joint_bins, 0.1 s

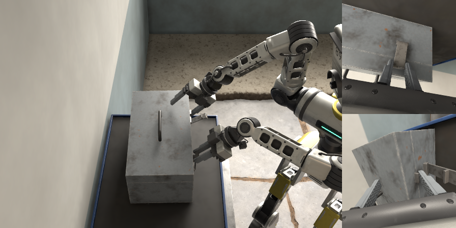R joints 169 -9 136 132 75 11 24, 353 -468 163, 49 -45 -74, -55 50 -67, 87. L joints 107 -17 -93 68 -108 56 -126, 475 -275 155, 54 -50 -67, 68 73 0, 26. Torso joints 418. Camera 1063 228 1163, -47 -51 -72, -72 69 -1

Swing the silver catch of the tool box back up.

128 128 128 128 128 128 128 201 128 128 128 127 129 128 126 106 128
